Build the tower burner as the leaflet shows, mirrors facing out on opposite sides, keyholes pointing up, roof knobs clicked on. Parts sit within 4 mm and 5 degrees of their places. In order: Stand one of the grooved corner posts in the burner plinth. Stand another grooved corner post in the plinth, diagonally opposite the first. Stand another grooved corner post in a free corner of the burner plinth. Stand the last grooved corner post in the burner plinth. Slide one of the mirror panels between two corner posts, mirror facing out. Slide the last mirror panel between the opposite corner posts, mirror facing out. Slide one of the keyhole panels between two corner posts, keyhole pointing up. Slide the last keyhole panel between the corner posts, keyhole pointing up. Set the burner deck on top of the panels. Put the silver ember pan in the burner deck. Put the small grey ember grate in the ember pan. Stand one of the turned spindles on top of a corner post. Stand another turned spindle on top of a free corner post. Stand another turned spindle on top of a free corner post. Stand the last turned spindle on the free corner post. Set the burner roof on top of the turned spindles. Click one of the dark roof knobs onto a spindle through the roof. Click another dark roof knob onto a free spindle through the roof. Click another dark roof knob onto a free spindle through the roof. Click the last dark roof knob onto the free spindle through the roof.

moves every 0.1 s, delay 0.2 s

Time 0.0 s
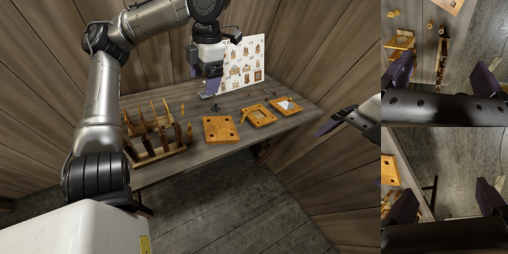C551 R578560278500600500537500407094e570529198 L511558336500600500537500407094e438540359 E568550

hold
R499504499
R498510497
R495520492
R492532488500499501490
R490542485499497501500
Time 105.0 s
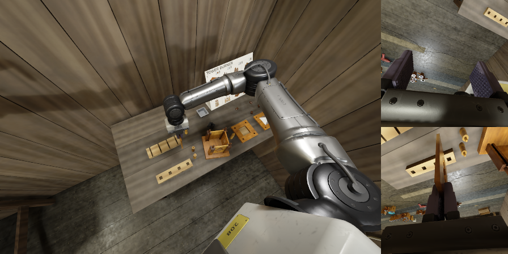C563 R484643314505598479596500527005e559581343 L391547211500600500576500564094e393529135 E460563

R551485505500505500500e557484490
R551487504499506500500
R548491504499504499500
R541496504500502499500
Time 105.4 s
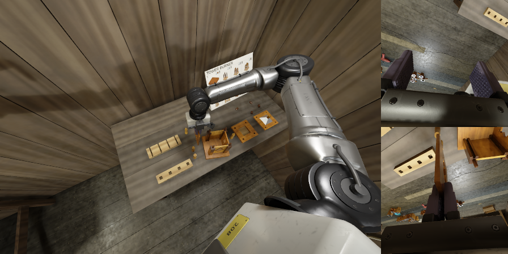C563 R504636316504598479598500520005e584575341 L391547211500600500576500564094e393529135 E460563

R528502502
R516507501500501500500
hold
R501502501
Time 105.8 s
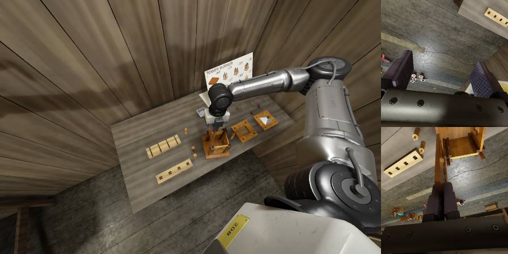C563 R524633317503598478599500515005e602573334 L391547211500600500576500564094e393529134 E460563

hold
hold
hold
R499502501
R499504501
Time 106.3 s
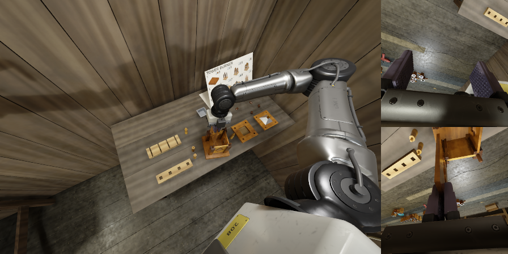C563 R525635317503598478599500514005e604573333 L391547211500600499576501564094e393529135 E460563

R500505501
R500505500500499500500
R500505500
R500505500
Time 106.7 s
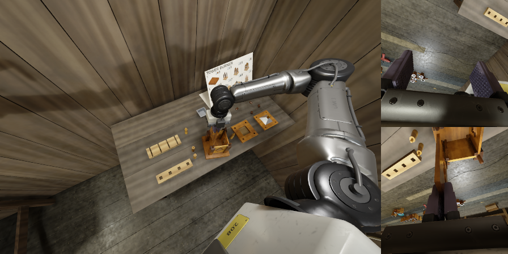C563 R525636318503598478599500514005e603573333 L391547211500600499576501564094e393529135 E460563

R500505500
R500505500
R500506500
R500506500
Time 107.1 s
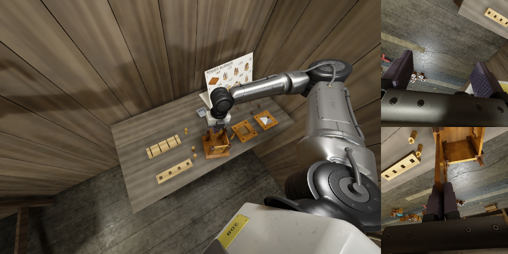C563 R525639318503598478599500515005e603574333 L391547211500600499576501564094e393529135 E460563

R500505500
R500505500
R500505500
R500505500
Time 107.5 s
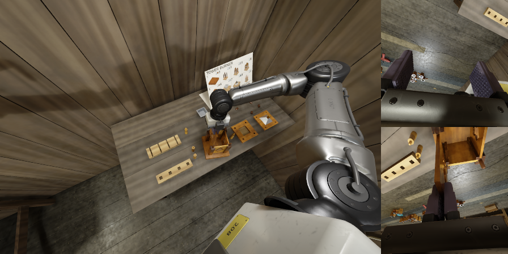C563 R525641318503598478599500515005e603575333 L391547211500600499576501564094e393529135 E460563

R500505500
R500505500
R500505500
R500505500
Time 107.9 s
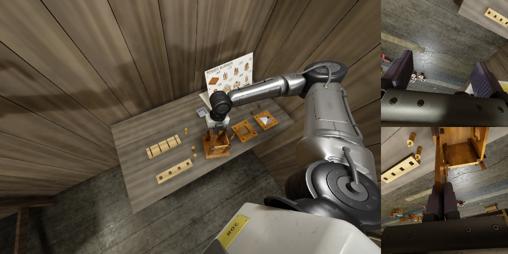C563 R525643318503598478599500515005e602576333 L391547211500600499576501564094e393529135 E460563

R500505500
R500505500
R500505500
R500505500
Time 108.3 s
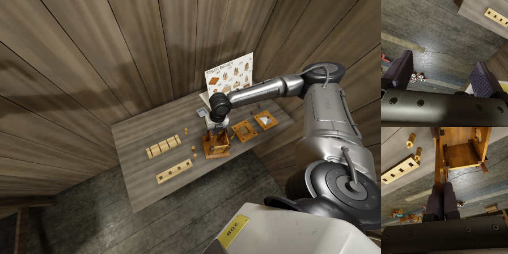C563 R525646318503598478599500515005e602577333 L391547211500600499576501564094e393529135 E460563

hold
R500501500
hold
hold
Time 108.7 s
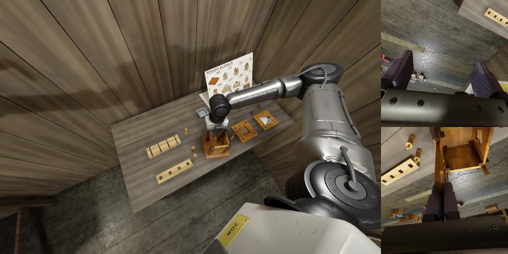C563 R525648318503598478599500515005e601577333 L391547211500600499576501564094e393529135 E460563

R500505500
R500512500
R500521500
R500527500
R500530500e491508503
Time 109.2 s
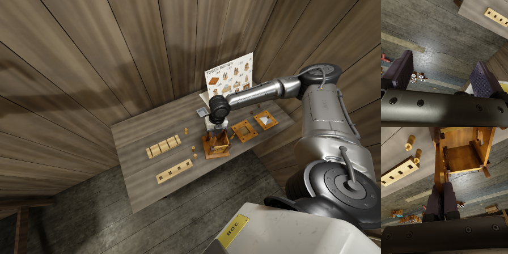C563 R525650318503598478599500515005e601578334 L391547211500600499576501564094e393529135 E460563

R500531500
R500531501500500500500
R500530500
R500525500
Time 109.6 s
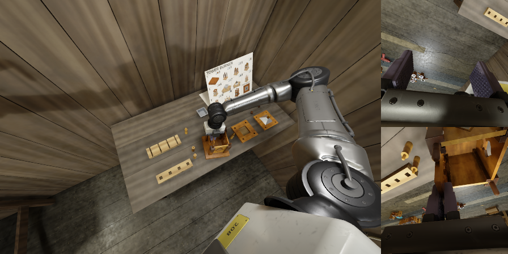C563 R525663318503598478599500515005e597583335 L391547211500600499576501564094e393529135 E460563

R500519500
R500513500
R500508500
hold
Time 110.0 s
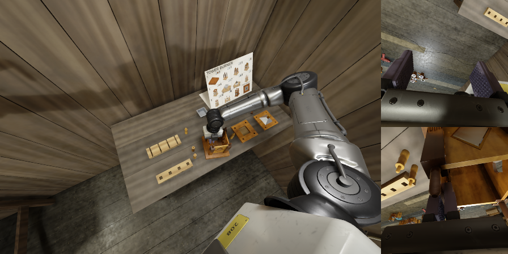C563 R525674318503597478599500515005e594588335 L391547211500600499576501564094e393529135 E460563

hold
hold
R500500500500500500514
hold
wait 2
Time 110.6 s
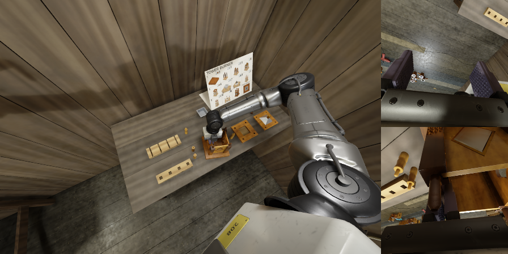C563 R525676318503598478599500515005e593589335 L391547211500600499576501564094e393529135 E460563

hold
hold
hold
hold
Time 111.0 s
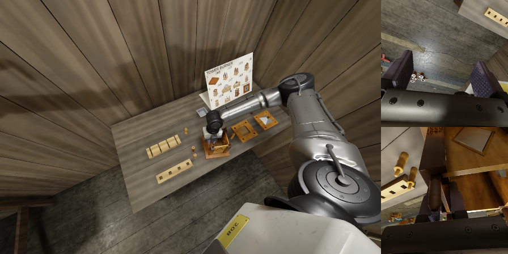C563 R525676318503598478599500515019e593589335 L391547211500600499576500564094e393529135 E460563

R500493500
R500485500
R500473500
R501463500
R505461502
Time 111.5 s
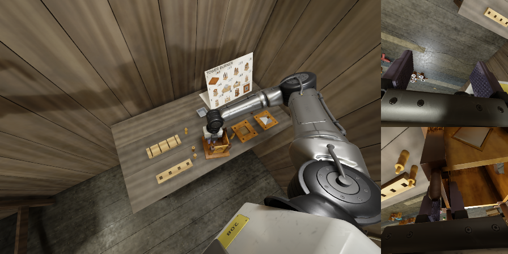C563 R525673318503598478599500515019e594587335 L391547211500600499576501564094e393529135 E460563

R510465505500499500503
R521474510501498500500
R532483515502497500510
R542493518502496500500
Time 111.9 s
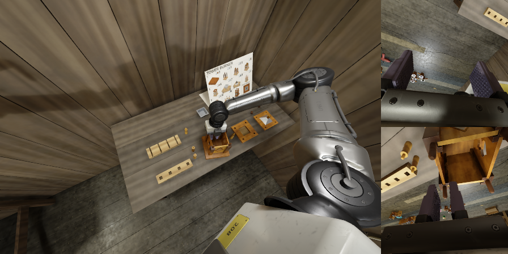C563 R526659318503598478599500515019e601581333 L391547211500600499576500564094e393529134 E460563

R547501521503495500508
R548507522504495500500
R548510523504495501507
R547512523504495501500
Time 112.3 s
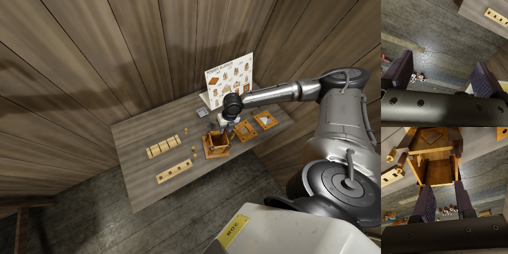C563 R544653326504598482598500521037e616575324 L391547211500600500576500564094e393529134 E460563

R547513522504495501507
R547513522503495501500
R547513522503495501500
R546516521504494501500
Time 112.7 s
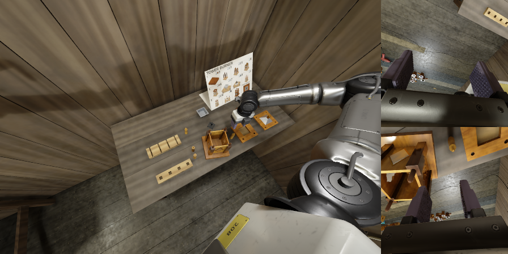C563 R564658336503599488596500528051e628570314 L391547211500600500576500564094e393529135 E460563

R544519521504494501500e509499489 Le500500500
R542525520504495501500
R538530519504495501503
R533537515503495501500
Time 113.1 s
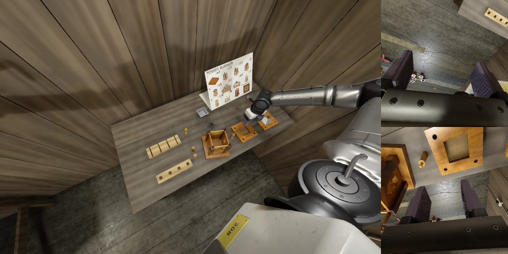C563 R584665345503600493593500536051e633568308 L391547211500600499576500564094e393529134 E460563

R526542512503495501500
R518545509503496501500
R511543506503497501500
R505532503
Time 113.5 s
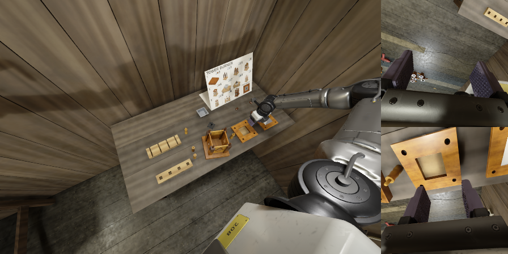C563 R599681352501600498590500543054e630571312 L391547211500600499576500564094e393529135 E460563

R501520500
R500510500
hold
hold
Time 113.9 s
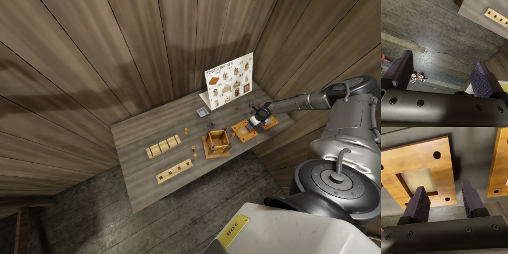C563 R602695354500600500589500546054e623578318 L391547211500600499576501564094e393529135 E460563

hold
R500504500
R499509500
R499516500
R500519500
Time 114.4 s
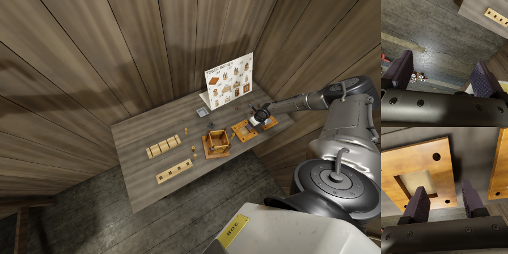C563 R602696354500600500589500546054e622579319 L391547211500600499576501564094e393529135 E460563

R500517499
R500511500
R500506500
hold
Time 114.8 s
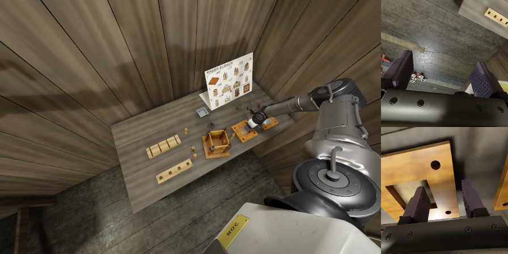C563 R602703353500600500589500546054e618584322 L391547211500600499576501564094e393529135 E460563

R500500500
R501499500500499500460
R500500500500499500460
R500500500500500500460
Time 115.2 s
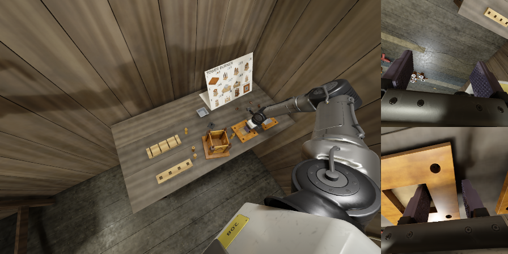C563 R602705354500600500589500546054e617585322 L391547211500600499576501564094e393529135 E460563

R500500500500500500460
R500500500500500500460
R500500500500500500490
R500500500500500500490
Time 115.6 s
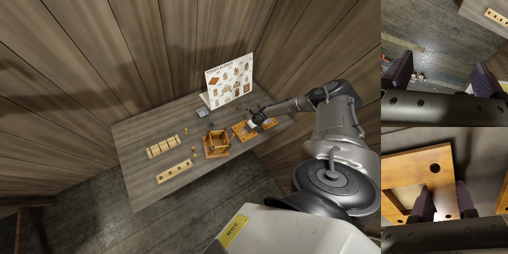C563 R602705354500600500589500546037e617585322 L391547211500600499576501564094e393529135 E460563

R500500500500500500490
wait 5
R500494500
R499486500
R498473500
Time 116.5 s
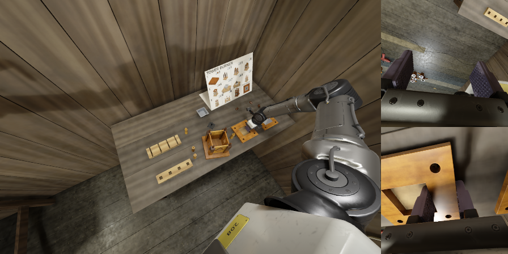C563 R602705353500600500589500546036e617585322 L391547211500600499576501564094e393529135 E460563

R497461499
R496453498
R494451497
R490451497
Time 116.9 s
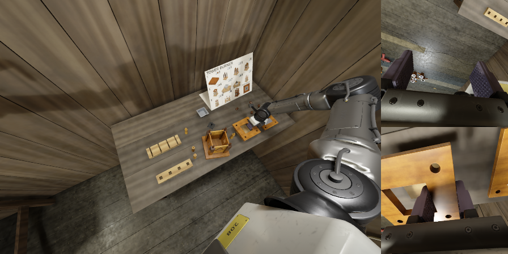C563 R601694353500600500589500546036e623578318 L391547211500600499576501564094e393529135 E460563

R487452497499501500500e520485477 Le500500499
R482454496499503500500
R476459494500505501500
R469467489500507500500
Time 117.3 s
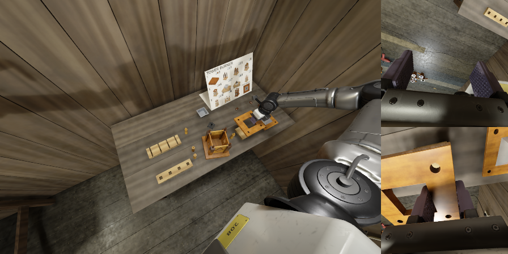C563 R596670352501600500589500545036e633568308 L391547211500600499576500564094e393529135 E460563

R463474485499508500500
R459482480499508501500
R459487475500508501500
R459493471500508500500
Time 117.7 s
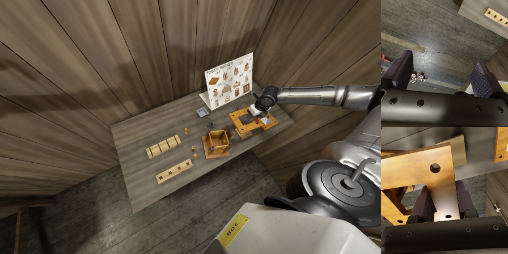C563 R582657347501600500594499535036e636566304 L391547211500600499576501564094e393529135 E460563

R459496470500508500500
R459499469500508501500
R461503469499508501500
R465508473499507500500
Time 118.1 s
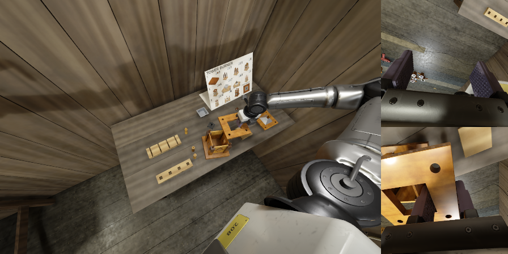C563 R564654334501600501597499524036e632568309 L391547211500600499576501564094e393529135 E460563

R471511478500505500500
R481512486500503501500
R491511493
R497507499
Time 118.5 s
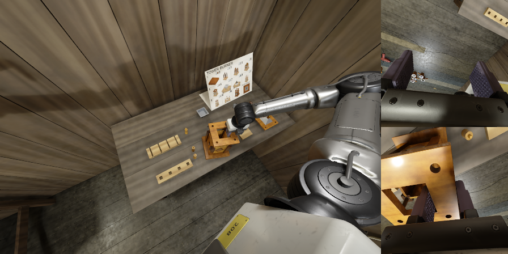C563 R551658323501600500599499515036e624573318 L391547211500600499576501564094e393529135 E460563

hold
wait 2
R500500500
R500503500
R500505500
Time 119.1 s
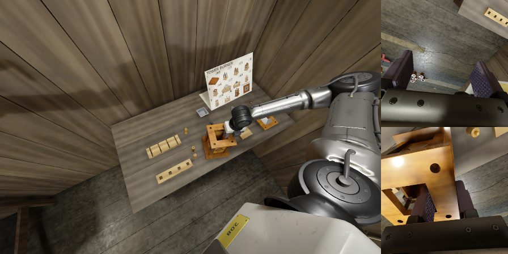C563 R549660322500600500599500515036e621575321 L391547211500600499576501564094e393529135 E460563

R500505500
R501504500
R501505500
R500505500
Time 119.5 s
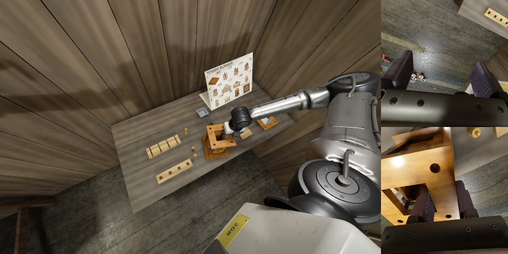C563 R549662322500600500599500515036e620576321 L391547211500600499576501564094e393529135 E460563

R500505500
R500504500
R500504500
R500505500
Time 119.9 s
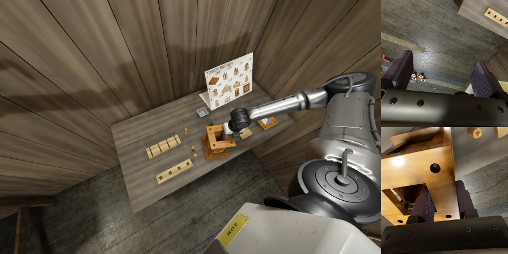C563 R549665322500600500599500515036e620576322 L391547211500600499576501564094e393529135 E460563

R500505500e496500503
R500505500
R500504501
R500505500
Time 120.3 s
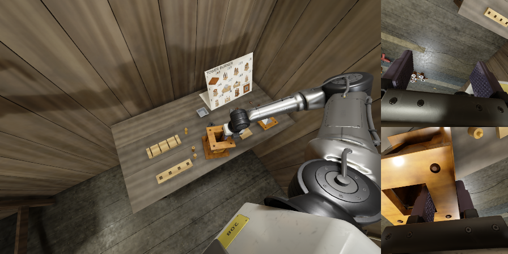C563 R549667322500600500599500515036e618577322 L391547211500600499576501564094e393530135 E460563

R500505500
R500505500
R500504500
R500503500
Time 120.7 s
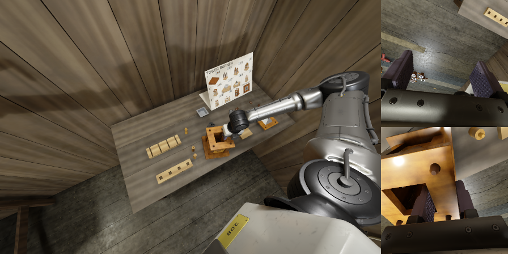C563 R549669322500600500599500515036e617577323 L391547211500600499576501564094e393529135 E460563

hold
hold
hold
R500500500500500499514
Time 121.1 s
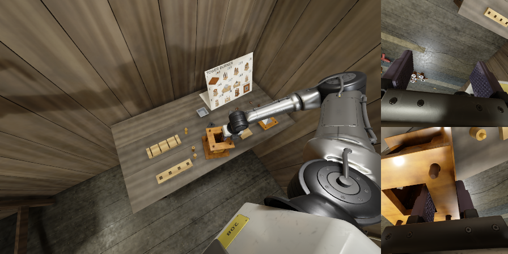C563 R549670322500600500599500515036e617578324 L391547211500600499576501564094e393529135 E460563

hold
hold
hold
hold
hold
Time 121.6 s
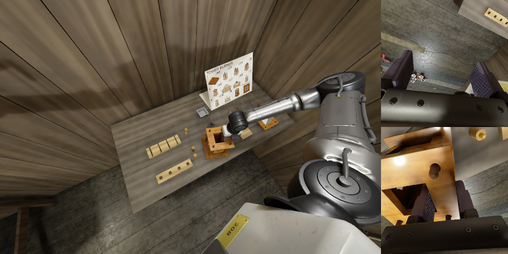C563 R549670322501600500599499515040e616578324 L391547211500600499576501564094e393529135 E460563

hold
hold
R500494500
R500486501
R499475502
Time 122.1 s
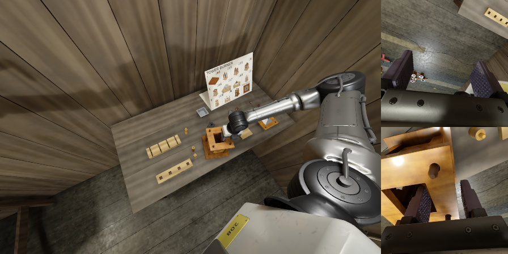C563 R549670322501600500599499515050e616578324 L391547211500600499576500564094e393529135 E460563

R498469503
R495473510500499500500
R492482519500498500510
R486495530500496500500
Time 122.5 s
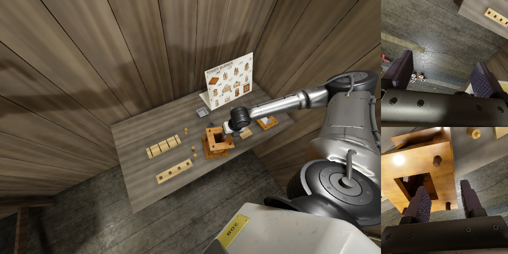C563 R549663323501600500599499514050e620575321 L391547211500600499576500564094e393529135 E460563

R482506537500495500520
R480515541500494501500
R480520542500493501526e470509519
R480523542500492500500e468509519
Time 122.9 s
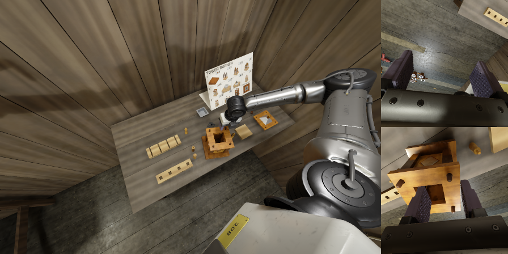C563 R545657333501600500598499519051e616575325 L391547211500600499576500564094e393529135 E460563

R480525542501493500517e465512518
R481526541501493500500e465513516
R481526540500493500500
R481526540500493500500
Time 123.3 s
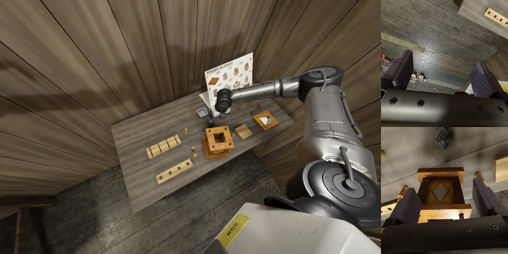C563 R535667353500600500595500530089e602580333 L391547211500600499576501564094e393529135 E460563

R481527540501493500500
R481529539501493500500
R482530538500493500500
R484530534500494500500
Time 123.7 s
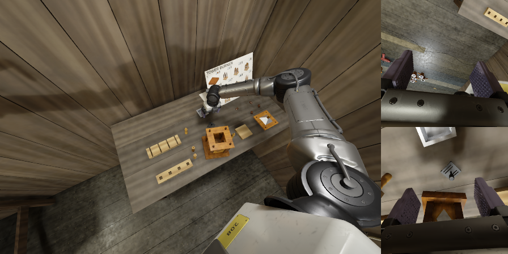C563 R533676371500600500591500540090e592585338 L398544211500600499576501565094e400527134 E460563

R486529529501495501500
R492524519
R497518509
R500509503
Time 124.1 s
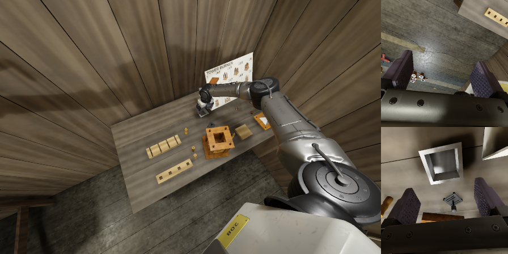C563 R525689386500600499587500549090e573596339 L398544211500600499576501565094e400527134 E460563

R500503501
hold
hold
hold
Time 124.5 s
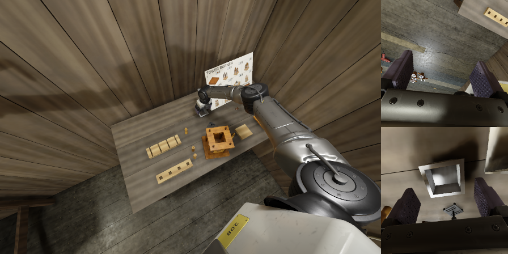C563 R524693388500600500587500549090e568600337 L398544211500600499576501565094e400527134 E460563

hold
R500504500
R500508500500500499500
R499514500
R500517501500501500500
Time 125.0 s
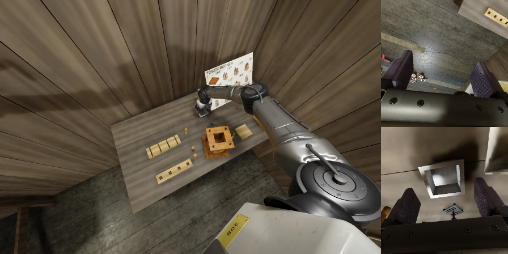C563 R524694388500600500587500549090e568601337 L398544211500600499576500565094e400527134 E460563

R500514500
R500510500
hold
R500501500
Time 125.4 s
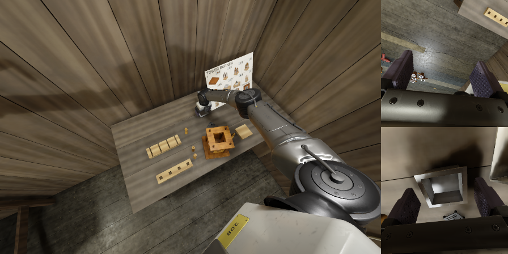C563 R524700388500600500587500548090e563606335 L398544211500600499576501565094e400527134 E460563

hold
R501500500500500500460
R500500500500500500460
R500500500500500500460
